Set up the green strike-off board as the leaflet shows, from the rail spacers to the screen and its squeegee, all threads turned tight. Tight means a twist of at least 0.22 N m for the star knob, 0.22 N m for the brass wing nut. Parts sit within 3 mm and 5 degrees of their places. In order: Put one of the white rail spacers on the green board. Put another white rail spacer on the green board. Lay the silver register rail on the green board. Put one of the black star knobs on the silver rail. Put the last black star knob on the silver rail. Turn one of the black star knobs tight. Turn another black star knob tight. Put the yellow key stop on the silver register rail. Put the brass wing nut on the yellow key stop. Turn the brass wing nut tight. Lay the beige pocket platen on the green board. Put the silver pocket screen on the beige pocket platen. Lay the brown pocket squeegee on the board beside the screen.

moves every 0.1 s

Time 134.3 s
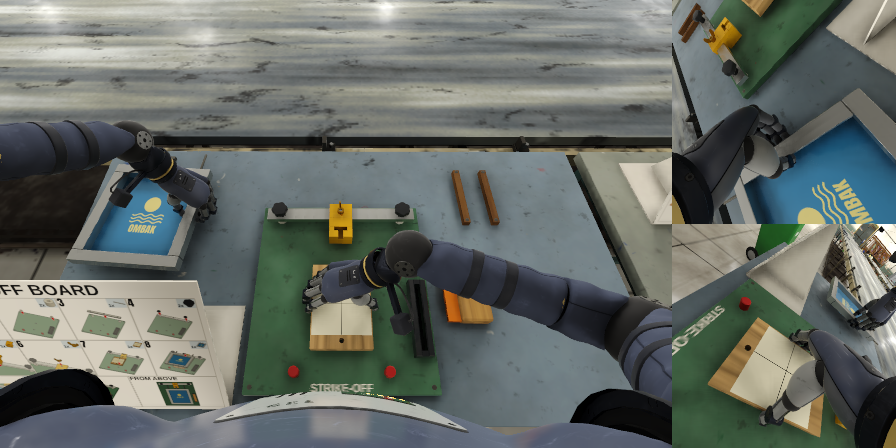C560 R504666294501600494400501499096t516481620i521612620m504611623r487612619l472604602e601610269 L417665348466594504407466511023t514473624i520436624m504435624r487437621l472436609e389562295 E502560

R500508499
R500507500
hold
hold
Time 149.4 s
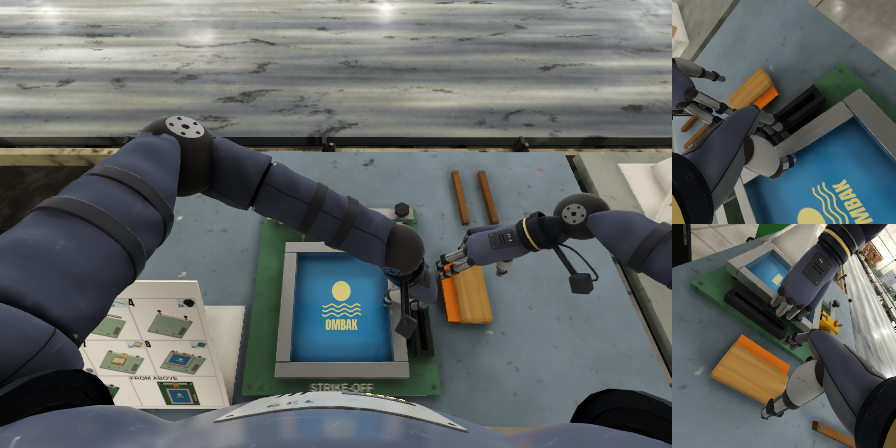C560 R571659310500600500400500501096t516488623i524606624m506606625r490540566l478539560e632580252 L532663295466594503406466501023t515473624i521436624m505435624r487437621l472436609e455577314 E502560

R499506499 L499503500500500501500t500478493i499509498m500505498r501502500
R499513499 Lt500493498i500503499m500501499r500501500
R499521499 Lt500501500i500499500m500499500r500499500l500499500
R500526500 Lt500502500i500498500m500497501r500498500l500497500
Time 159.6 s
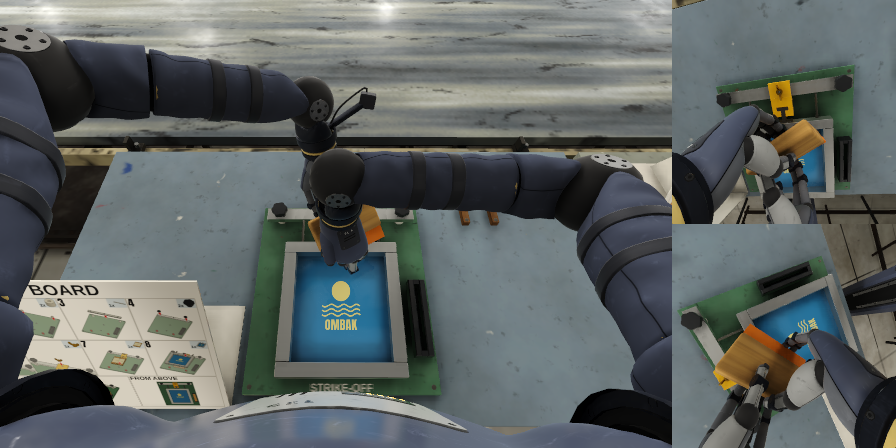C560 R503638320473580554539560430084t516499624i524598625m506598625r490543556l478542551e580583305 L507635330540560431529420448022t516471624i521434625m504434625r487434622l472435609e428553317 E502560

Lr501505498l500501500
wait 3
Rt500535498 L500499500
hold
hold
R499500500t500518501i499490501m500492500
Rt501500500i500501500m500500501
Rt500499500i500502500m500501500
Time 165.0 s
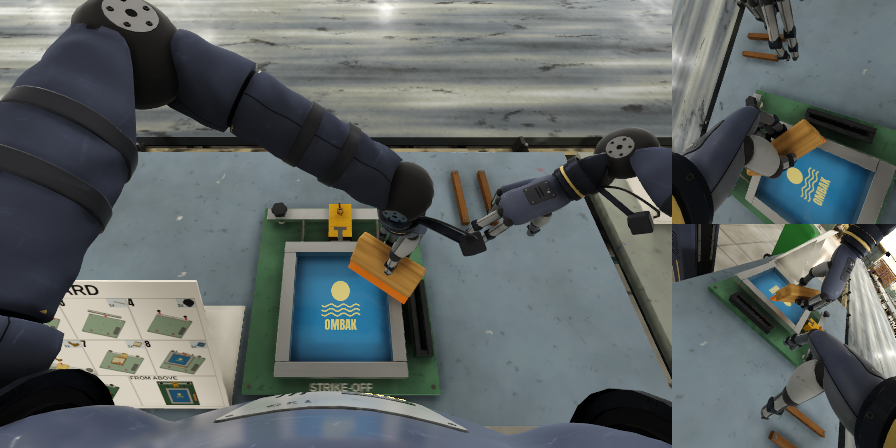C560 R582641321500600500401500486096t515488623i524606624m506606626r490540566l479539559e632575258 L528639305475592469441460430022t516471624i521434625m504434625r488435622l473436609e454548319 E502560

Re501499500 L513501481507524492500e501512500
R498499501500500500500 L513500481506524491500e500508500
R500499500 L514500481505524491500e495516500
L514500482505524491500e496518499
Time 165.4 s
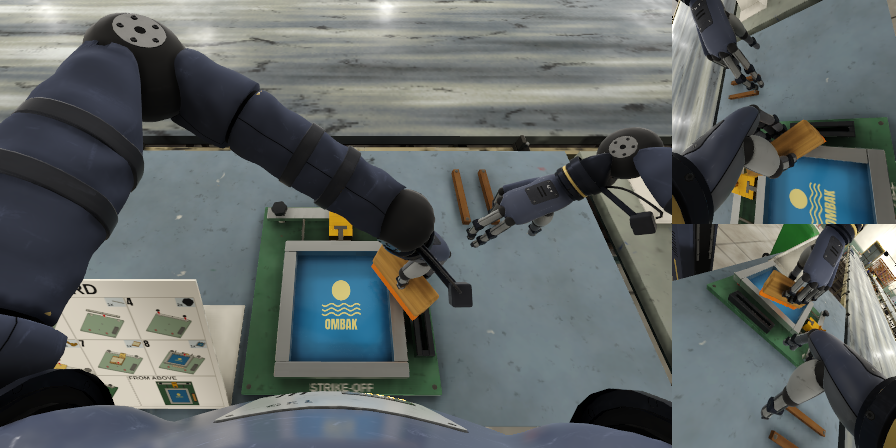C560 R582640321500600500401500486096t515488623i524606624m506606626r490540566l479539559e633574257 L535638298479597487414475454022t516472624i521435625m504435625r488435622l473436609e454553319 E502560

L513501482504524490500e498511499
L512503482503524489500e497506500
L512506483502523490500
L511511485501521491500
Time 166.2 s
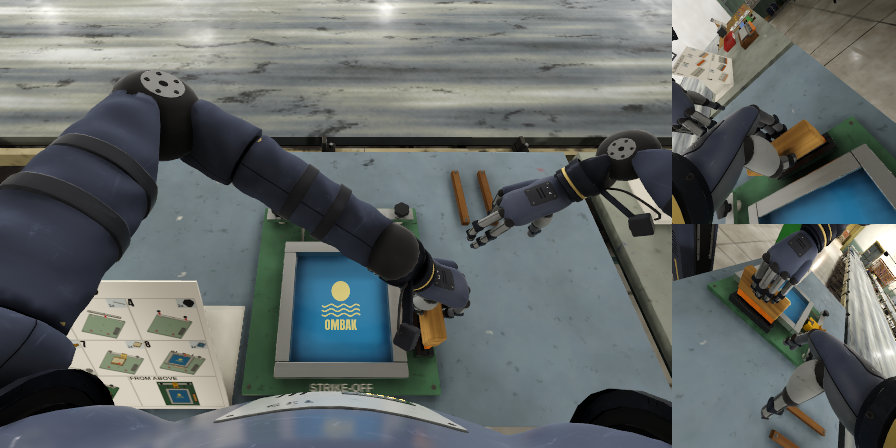C560 R582641321500600500401500486096t515488623i524606624m506606626r490540566l479539559e633574257 L544646287498600499400498503022t516472624i521435625m504435625r488435622l473436609e453565318 E502560

L500500500e499501500
hold
hold
L500499499500501500500
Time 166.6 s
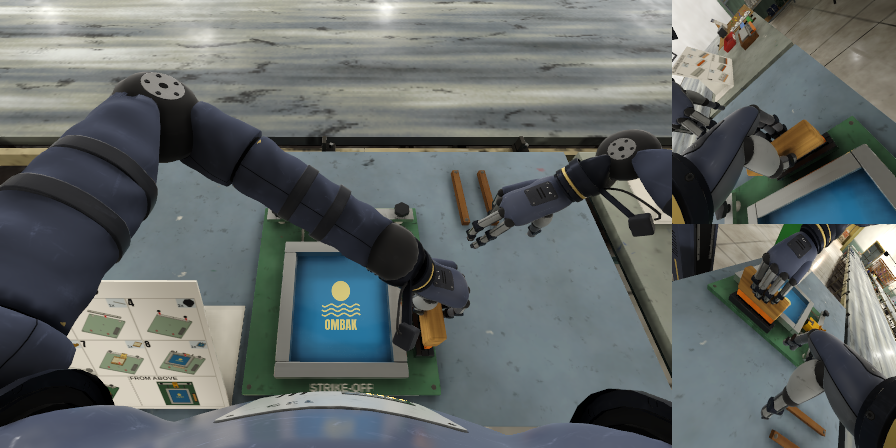C560 R582641321500600500401500486096t515488623i524606624m506606626r490540566l479539559e633574257 L544646287498600499400498503022t516472624i521435625m504435625r488435622l473436609e453565318 E502560

hold
L499501500
L499503500
L500507500
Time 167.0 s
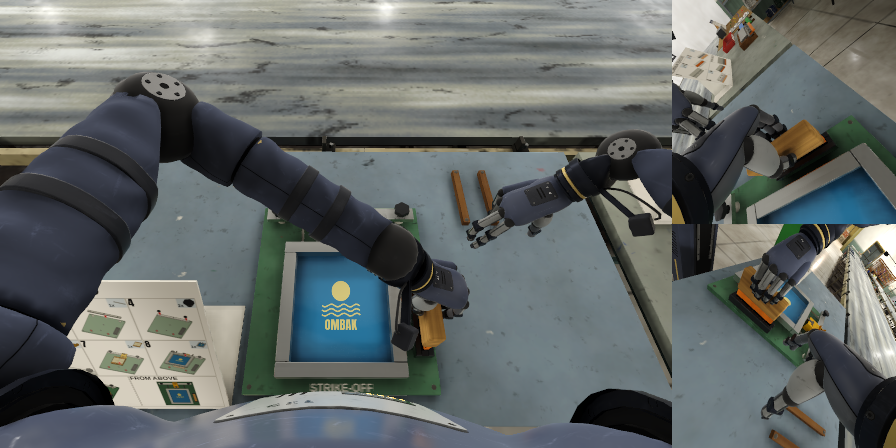C560 R582641321500600500401500486096t515488623i524606624m506606626r490540566l479539559e633574257 L544647287498600499400498504022t516472624i521435625m504435625r488435622l473436609e453566317 E502560

L500510500
L500512500e497514497
L500513500e495521495
L500511500e496516496
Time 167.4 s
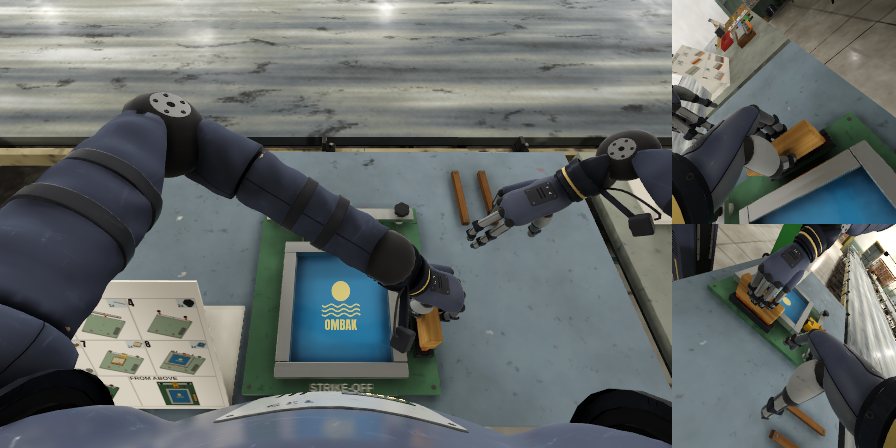C560 R582641321500600500401500486096t515488623i524606624m506606626r490540566l479539559e633574257 L544653287498600499400498504022t516472624i521435625m504435625r488435622l473436609e452572316 E502560

L499508500501500500500e499510497
hold
L500501499
hold
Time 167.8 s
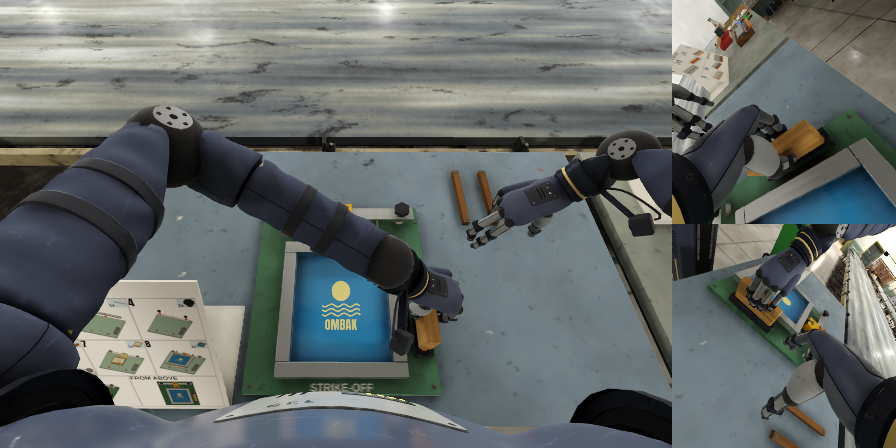C560 R582641321500600500401500486096t515488623i524606624m506606626r490540566l479539559e633574257 L544654287498600499400498504022t516472624i521435625m504435625r488435622l473436609e452574315 E502560

hold
Lt498477492i499513496m500507497r500504499l500501500
Lt499492498i500504499m500502499r500501500
Lt500501500i500499500m500499500r500499500l500499500
Lt500502500i500498500m500498500r500498500l500497500
Lt500503500i500497500m500497500r500496500
Lt500503500i500496500m500496500r500495500l500495500
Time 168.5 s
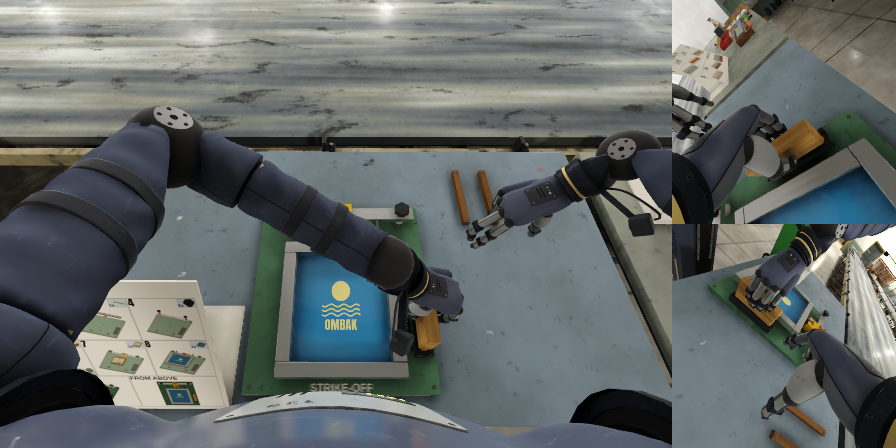C560 R582641321500600500401500486096t515488623i524606624m506606626r490540566l479539559e633574257 L544655287498600499400498504028t516475624i521432625m504433625r488433622l472434610e452574315 E502560

Lt500511500i500488500m500489500r500489500l500487500
Li500491500r500490500l501487500
Lt499507500l500490499
hold
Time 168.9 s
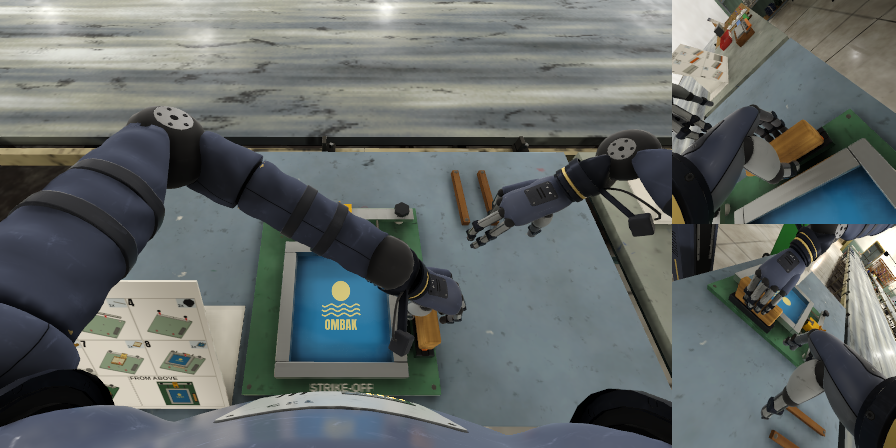C560 R582641321500600500401500486096t515488623i524606624m506606626r490540566l479539559e633574257 L544655287498600499400498504048t516485624i521422625m504422625r488422622l473421610e452574315 E502560

hold
hold
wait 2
L500494500
L500487500
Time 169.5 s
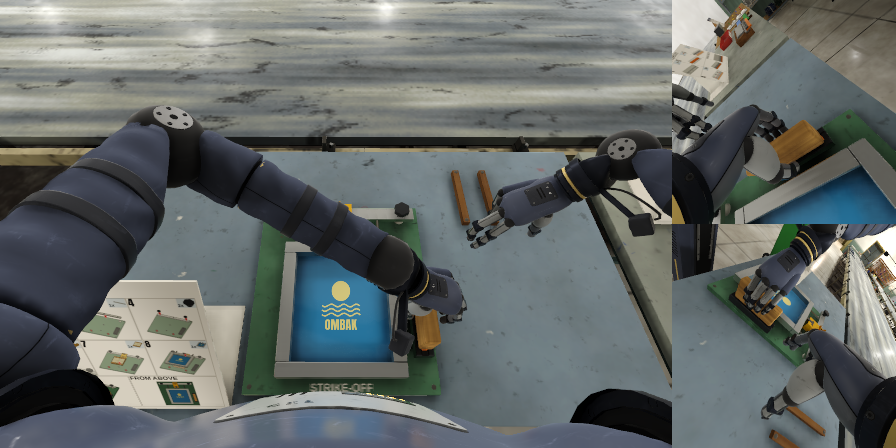C560 R582641321500600500401500486096t515488623i524606624m506606626r490540566l479539559e633574257 L544654287498600499400498504048t515485624i521422625m504422625r488421622l472419609e452574315 E502560

L499477500
L499467500
L500458500
L500455500e500465506
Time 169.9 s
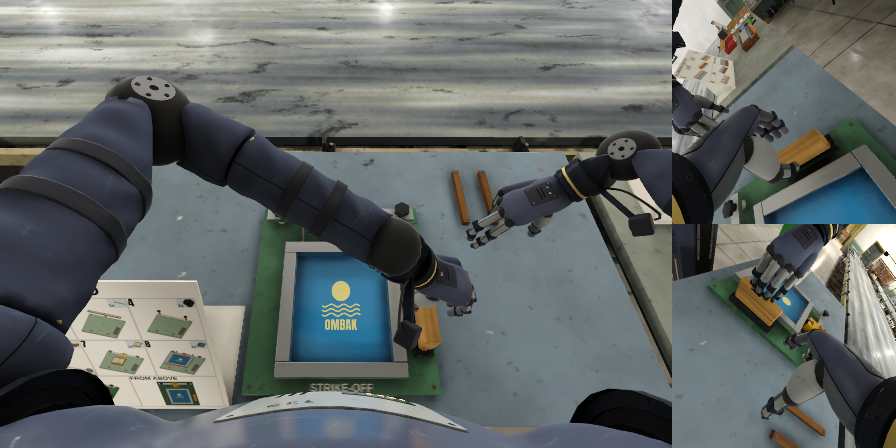C560 R582641321500600500401500486096t515488623i524606624m506606626r490540566l479539559e633574257 L544640287498600500400498504048t515485624i521422625m504422625r488421622l472419609e450565318 E502560

L500464500e501470504
L500476499
L500489499
L500497500
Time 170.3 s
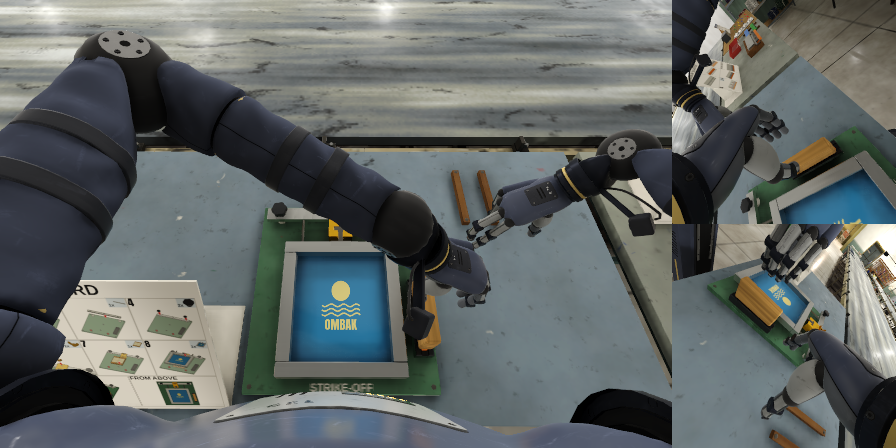C560 R582641321500600500401500486096t515488623i524606624m506606626r490540566l479539559e633574258 L544628287498600500400498504048t515485624i521422625m504422625r488421622l472419609e450555319 E502560

hold
hold
hold
hold
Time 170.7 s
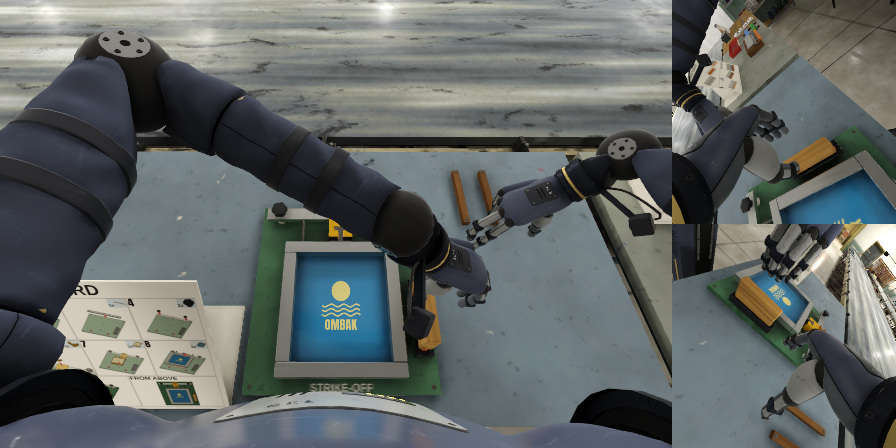C560 R582641321500600500401500486096t515488623i524606624m506606626r490540566l479539559e633574257 L544628287498600499400498504048t515485624i521422625m504422625r488421622l472419609e450555319 E502560

hold
hold
hold
hold
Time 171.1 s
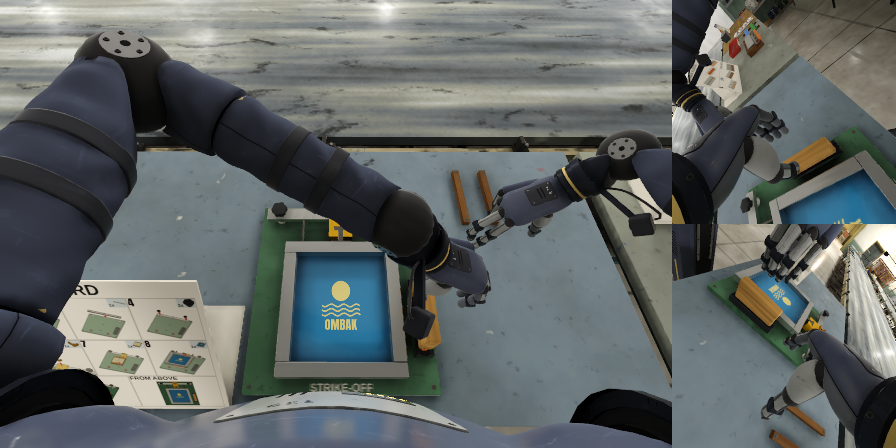C560 R582641321500600500401500486096t515488623i524606624m506606626r490540566l479539559e633574257 L544628287498600499400498504048t515485624i521422625m504422625r488421622l472419609e450555319 E502560

done
